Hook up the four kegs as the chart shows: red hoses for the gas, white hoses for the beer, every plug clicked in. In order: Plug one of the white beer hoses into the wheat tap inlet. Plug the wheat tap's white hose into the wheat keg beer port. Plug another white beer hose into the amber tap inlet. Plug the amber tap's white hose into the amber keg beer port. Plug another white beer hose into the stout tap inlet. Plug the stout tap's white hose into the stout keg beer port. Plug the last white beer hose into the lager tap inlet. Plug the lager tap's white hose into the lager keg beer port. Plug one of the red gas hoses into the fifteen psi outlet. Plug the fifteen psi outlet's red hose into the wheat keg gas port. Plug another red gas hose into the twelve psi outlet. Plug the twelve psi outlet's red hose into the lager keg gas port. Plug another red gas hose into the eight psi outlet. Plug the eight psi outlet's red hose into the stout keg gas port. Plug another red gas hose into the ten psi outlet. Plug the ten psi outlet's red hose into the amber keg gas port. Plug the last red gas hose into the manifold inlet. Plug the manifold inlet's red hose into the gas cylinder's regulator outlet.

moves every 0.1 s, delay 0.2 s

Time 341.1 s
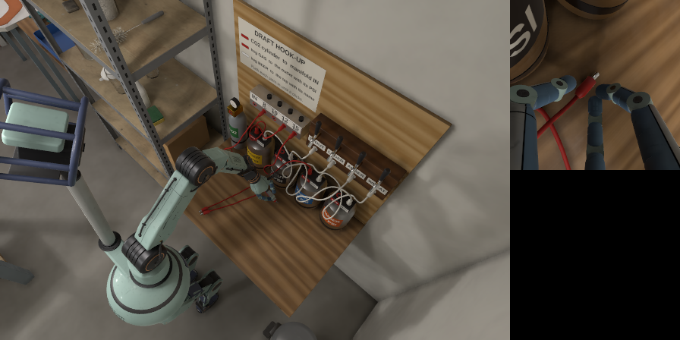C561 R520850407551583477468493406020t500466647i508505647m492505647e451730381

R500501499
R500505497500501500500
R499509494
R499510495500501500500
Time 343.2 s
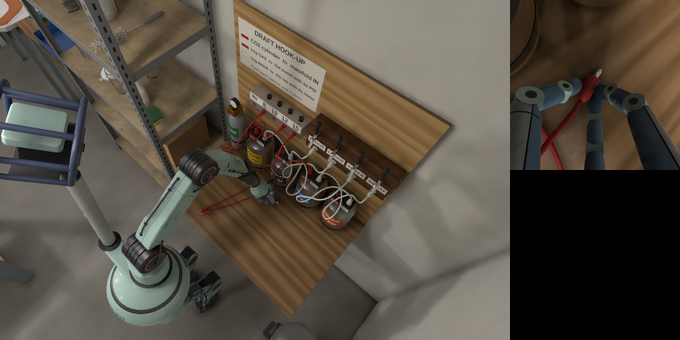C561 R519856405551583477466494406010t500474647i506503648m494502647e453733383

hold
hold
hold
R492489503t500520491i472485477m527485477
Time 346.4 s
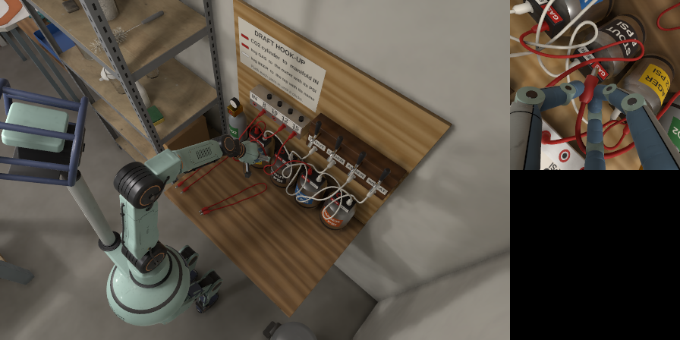C561 R510785426561574529429534562006t500477645i506502647m496502647e421698349

R537503529508505504500
R536500524t500526486i464481464m534480465
R527498516501500500500i463480463m535480464
R514497508t500528485i462479461m536479462
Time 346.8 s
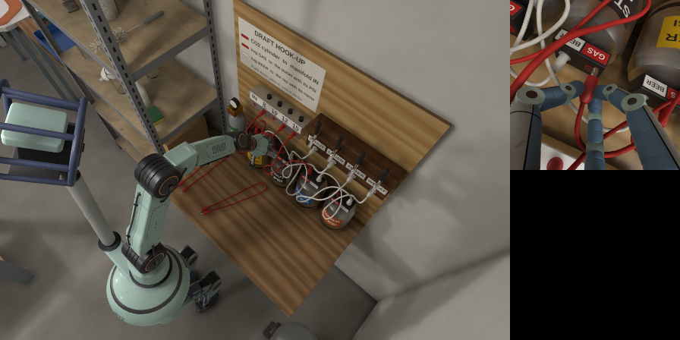C561 R520791440557574535441508580006t500477645i506502647m496502647e432705360

R505499502
hold
R501500500
R501500500
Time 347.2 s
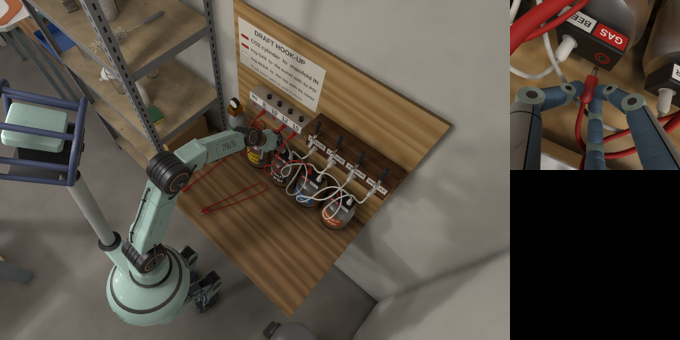C561 R527790444558573536440507580006t500477645i506502647m496502647e437709364

R502503500502503502500
R503507501504506504500
R503509501504507506500
R503510501504507506500
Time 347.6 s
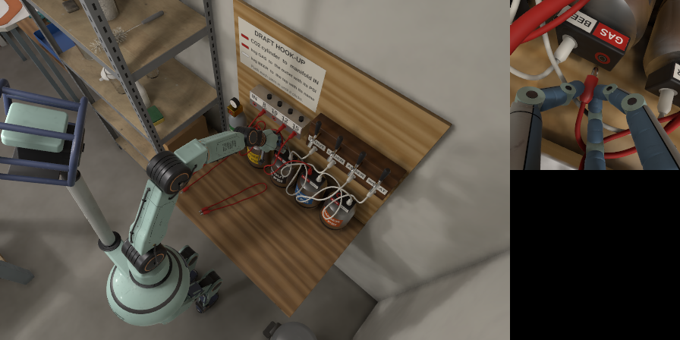C561 R528791444558573536442506581006t500477645i506502647m496502647e437709364

R502509500503505504500
R501507500
R501506500
R501505500
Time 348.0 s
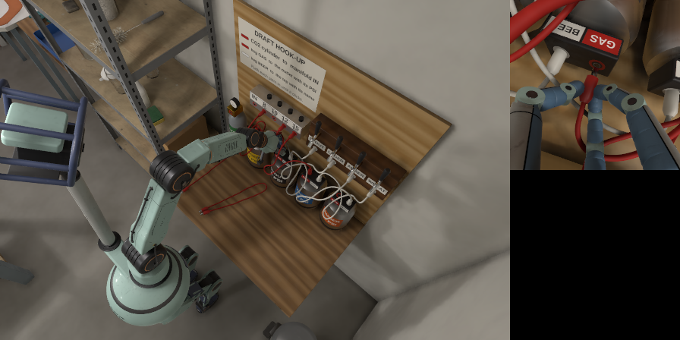C561 R528794445556574536449497586006t500477645i506502647m496502647e438710365

hold
hold
R500502500
hold
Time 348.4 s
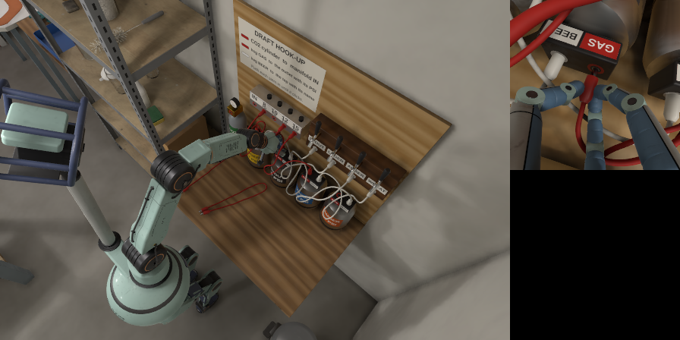C561 R529795445556574536449497586006t500477645i506502647m496502647e439711366

hold
R500505500
R500508500
R500510500
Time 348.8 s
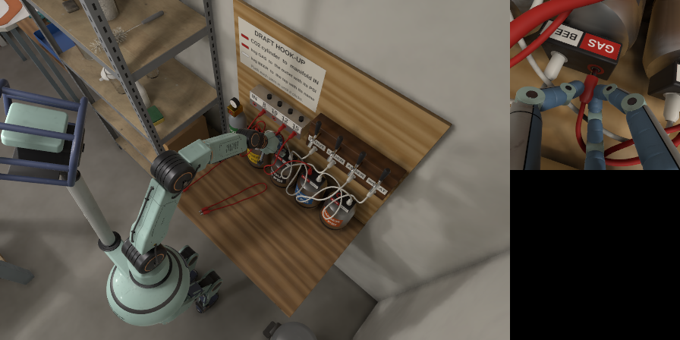C561 R529795445556574536449497586006t500477645i506502647m496502647e439711366

R500512499
R501511500
R500512499m536479461
R501513499
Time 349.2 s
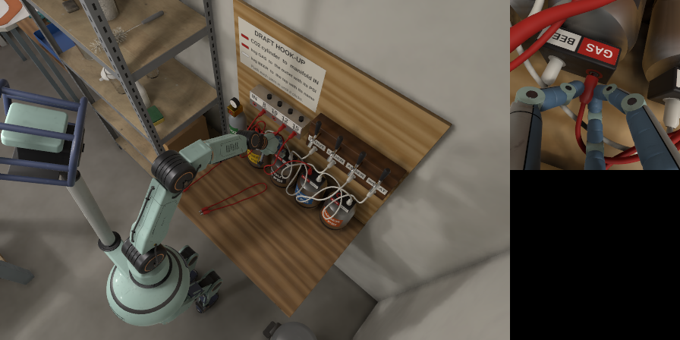C561 R529797445557574536449497586006t500477645i505502647m496502647e439711366

R501513499
hold
R501510500499500501500
hold
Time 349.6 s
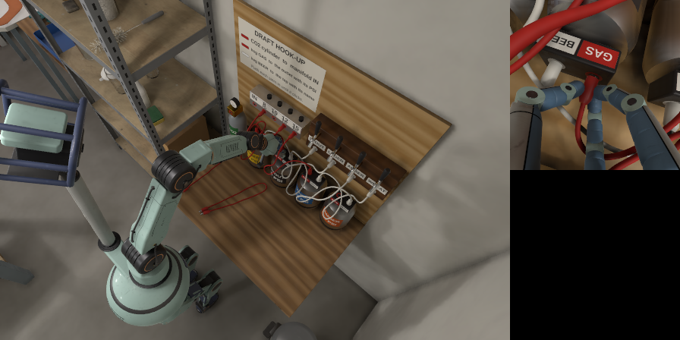C561 R529799444557574536449497586006t500477644i505502647m496502647e440712367

R501509500
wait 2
R501507500
R501505500
R501504500
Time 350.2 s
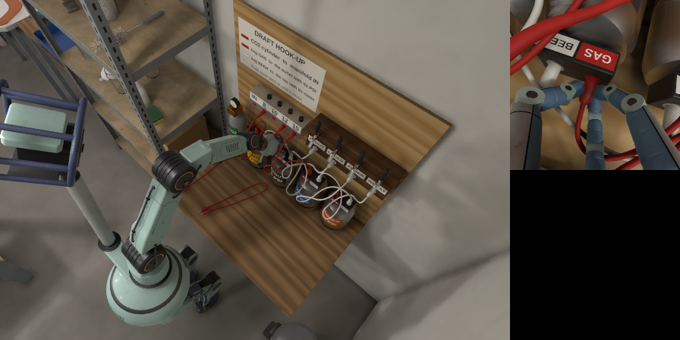C561 R529799445557574536449497586006t500477644i505502647m496502647e440712367

hold
hold
Rt500491500i493497494m506496494
Rt500482500i503503500m495503500
Rt500483499m496503500
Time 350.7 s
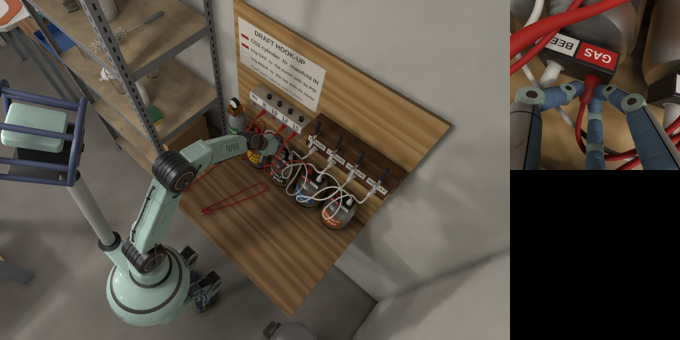C561 R529799445557574536449497586006t500477644i505502647m496502647e440712367

Rt500489500
Rt500502501i501501500
Rt500507502i502500500m498501501
Rt500507501i501500499m498501500
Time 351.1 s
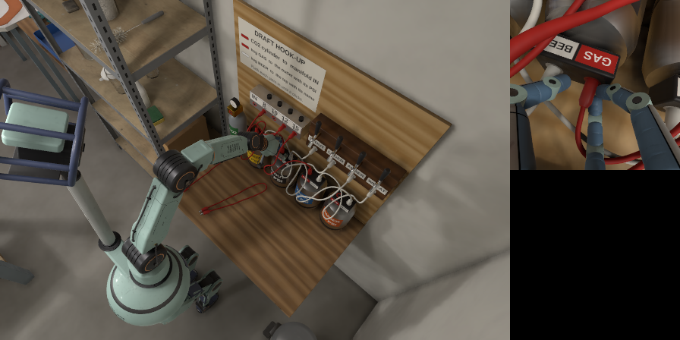C561 R529800445556575536449497586024t500460644i508505647m492505647e440712367

hold
Rt500502500m499500500
Rm500499500
hold
Ri500500501
R498499499
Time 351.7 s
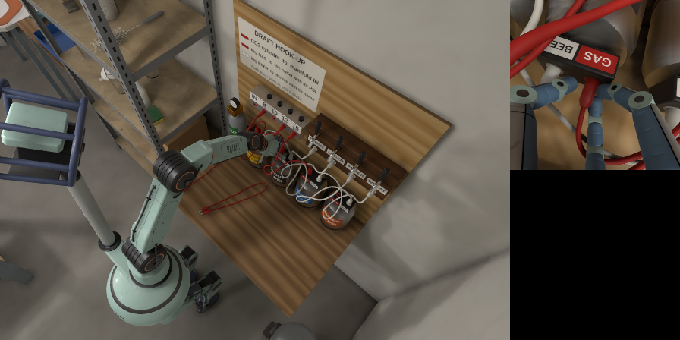C561 R529800445556575536449497586019t500468646i509505646m492505647e440712367

R492490495m500501500
R483480490
R471472482
R462468476m499499500
R458468474t500499501
